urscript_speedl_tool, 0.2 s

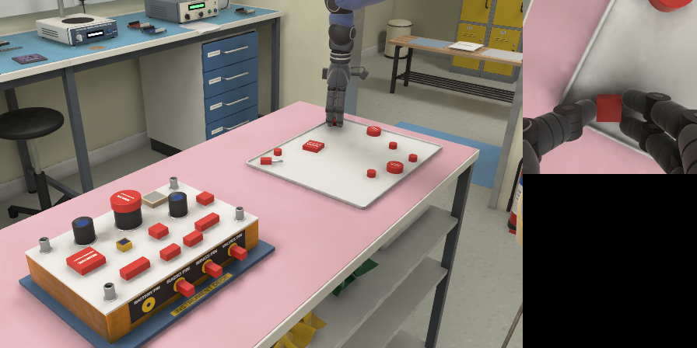R 232 589 1509, 0 100 -1, -25 -1 -97, 24, tips 0 -25 177, 15 21 178, -15 21 179. Base. Camera 616, 0 46 89, 100 0 0

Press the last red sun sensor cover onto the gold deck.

speedl(in_tool([0.000, 0.000, 0.000, 0.00, 0.00, 0.00]), a=5)
rq_move(245)
set_thumb([0.000, 0.073, -0.023])
set_index([0.000, -0.053, -0.016])
set_middle([0.000, -0.033, -0.020])
set_base([0.000, 0.000, 0.00])
